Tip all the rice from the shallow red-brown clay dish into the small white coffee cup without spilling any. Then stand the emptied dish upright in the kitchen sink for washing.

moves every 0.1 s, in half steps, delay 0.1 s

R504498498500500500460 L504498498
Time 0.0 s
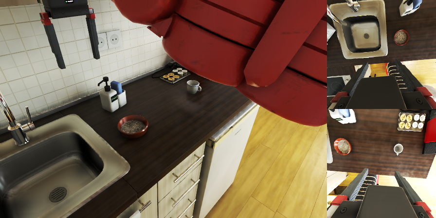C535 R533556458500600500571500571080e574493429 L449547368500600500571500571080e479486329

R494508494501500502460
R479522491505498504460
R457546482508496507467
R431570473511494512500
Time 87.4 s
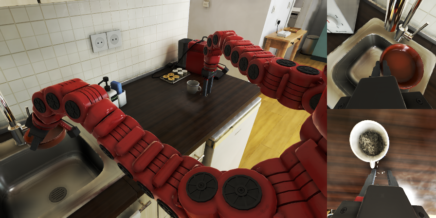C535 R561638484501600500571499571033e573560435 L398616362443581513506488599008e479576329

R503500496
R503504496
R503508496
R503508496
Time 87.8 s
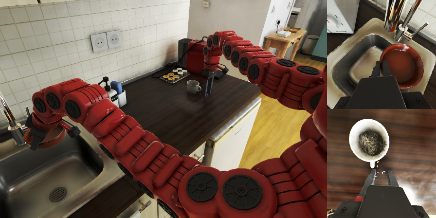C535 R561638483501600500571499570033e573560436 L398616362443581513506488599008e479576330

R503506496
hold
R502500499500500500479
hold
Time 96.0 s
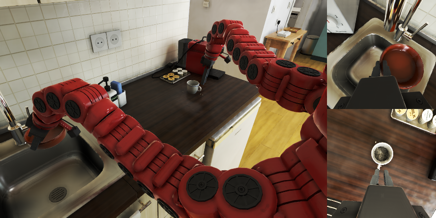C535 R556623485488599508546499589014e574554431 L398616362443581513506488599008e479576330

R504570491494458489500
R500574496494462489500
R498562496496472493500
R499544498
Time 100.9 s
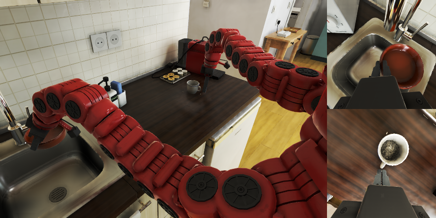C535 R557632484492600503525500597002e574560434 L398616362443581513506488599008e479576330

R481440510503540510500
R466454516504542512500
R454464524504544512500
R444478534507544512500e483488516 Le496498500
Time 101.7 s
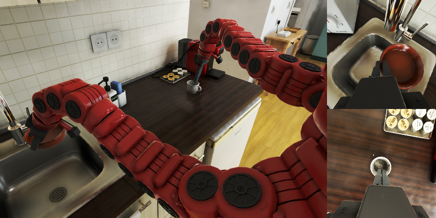C535 R544622491484598513563500578002e571552435 L398616362443581513506488599008e479576330

R495510503502508504516
hold
hold
hold
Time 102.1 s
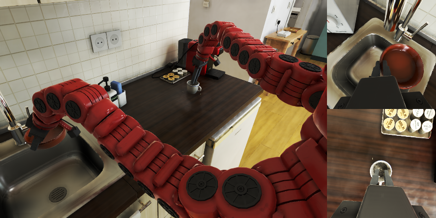C535 R543624493483597515567501574018e571553435 L398616362443581513506488599008e479576330

hold
R503498496
hold
hold
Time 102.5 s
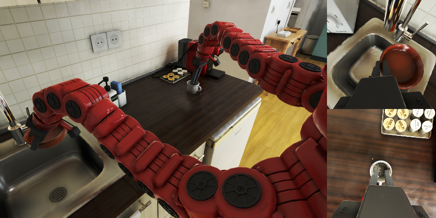C535 R543624493483597515567501574018e571553435 L398616362443581513506488599008e479576330

hold
hold
R511490487498506496488
R519484476497510495500
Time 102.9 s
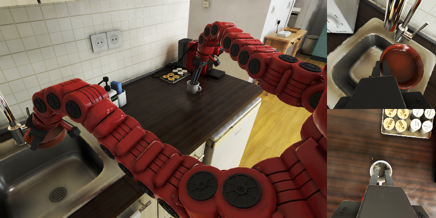C535 R543624492483597515567501574018e571553435 L398616362443581513506488599008e479576330

R529486464496510493500
R535494459495506491500
R530502471
R519508481
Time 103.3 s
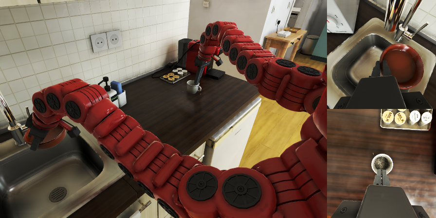C535 R547623488487598514570500571002e570554431 L398616362443581513506488599008e479576330

R506508494
R496504505
R490500510
R487496514500502500500
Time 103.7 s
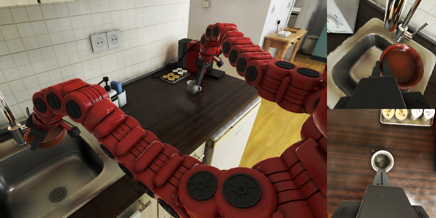C535 R547624487488598513570499571002e570556430 L398616362443581513506488599008e479576330

R481490515502510504500
R470484516506520508500
R459480517512530510500
R450480517515540510500
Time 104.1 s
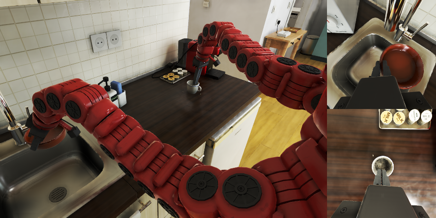C535 R544623489487598515575500567002e568554432 L398616362443581513506488599008e479576330

R445486516516544509500
R440492514516548509500
R440496516516548509500
R440502516515548508500
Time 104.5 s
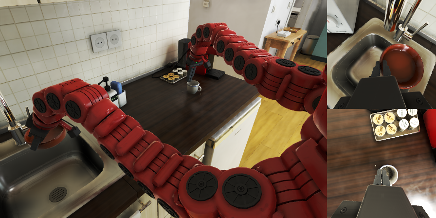C535 R535622492488596526588499547002e563554429 L398616362443581513506488599008e479576330

R454520511513546507500
R471542509509544504500
R489564506506540503500
R504578503504534503500
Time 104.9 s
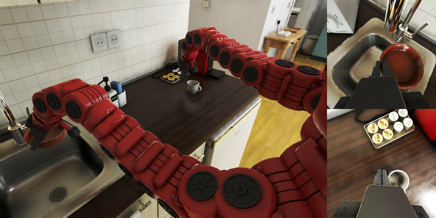C535 R527626495493594534597499523002e557557427 L398616362443581513506488599008e479576330

R509572500501524502500
R509556500501516502500
R506536499
R507522496
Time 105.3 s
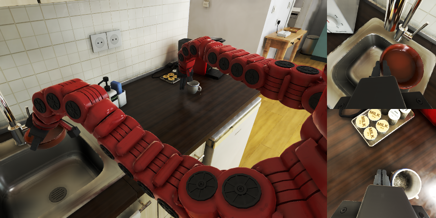C535 R528637495497593536600500510002e556563428 L398616362443581513506488599008e479576330

R507512496
hold
R504500491500502500500
R505500484497504499500
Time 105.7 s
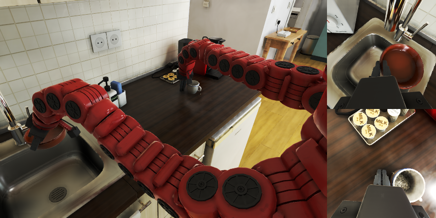C535 R528639495497593536600500509002e556565429 L398616362443581513506488599008e479576330

R504500478
R505500470496504500500e489504483
R505502466496504500500
R501502463496504500500
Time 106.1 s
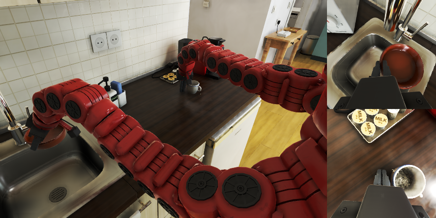C535 R528639493498594535600500506002e555567427 L398616362443581513506488599008e479576330

R501502463495502498500
R501500463495500498500e490506481
R501500463
R501500468496500500500
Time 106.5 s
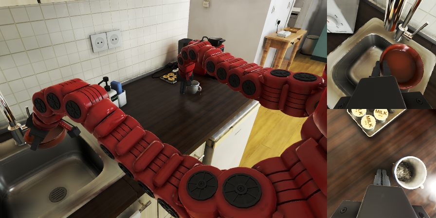C535 R528639488499594533600500505002e554569423 L398616362443581513506488599008e479576330

R499500478496500500500
R502500487
hold
hold
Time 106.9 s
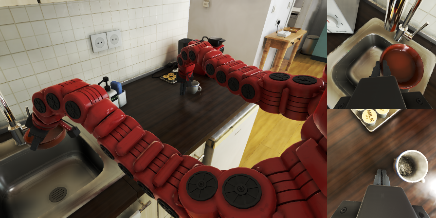C535 R527639485499595532600500505002e554570420 L398616362443581513506488599008e479576330

hold
hold
hold
hold
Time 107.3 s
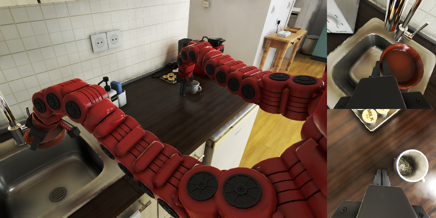C535 R527639485499595531600499505002e553570420 L398616362443581513506488599008e479576330

hold
hold
hold
hold
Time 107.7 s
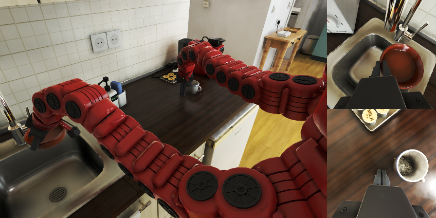C535 R527639485499595531600499505002e553570420 L398616362443581513506488599008e479576330

hold
hold
hold
hold
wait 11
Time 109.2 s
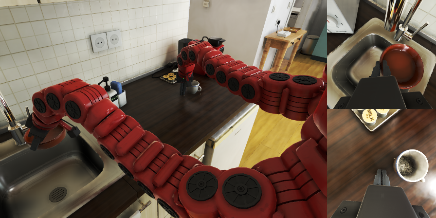C535 R527639485499595531600499505002e553570420 L398616362443581513506488599008e479576330

hold
hold
hold
hold
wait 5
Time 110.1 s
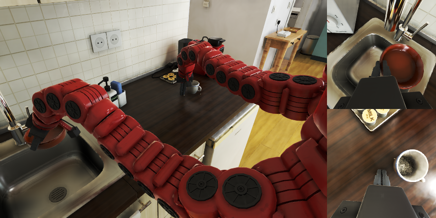C535 R527639485499595531600499505002e553570420 L398616362443581513506488599008e479576330

R503494496498498501500
R503490496498494501500
R507488496496484500500
R509488495490472498500
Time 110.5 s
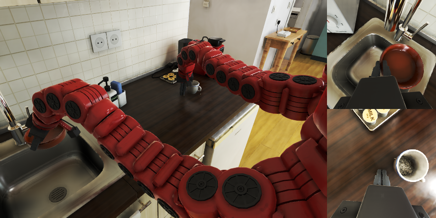C535 R527638485498595531600500506002e554570420 L398616362443581513506488599008e479576330

R512494493487464498500
R512496493486458499500
R511496494488460499500
R512494496488464499514
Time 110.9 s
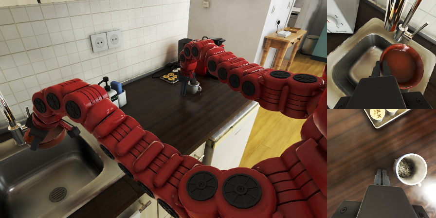C535 R528638484495597525597499523002e556568423 L398616362443581513506488599008e479576330

R509496495493476499500
R507496496496486500500
hold
hold
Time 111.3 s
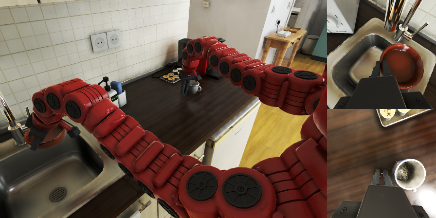C535 R529637484492598519592500538016e558565426 L398616362443581513506488599008e479576330

hold
hold
R504504498
R504508498
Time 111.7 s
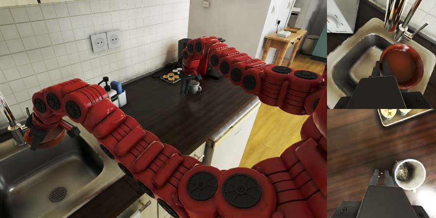C535 R529637484491598519592501539016e558565426 L398616362443581513506488599008e479576330

R504510498
R503506496
hold
R503500496500500500490
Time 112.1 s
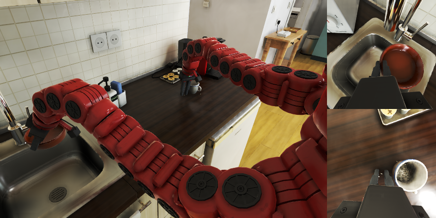C535 R530639484491598519592501539016e558565427 L398616362443581513506488599008e479576330

hold
hold
hold
hold
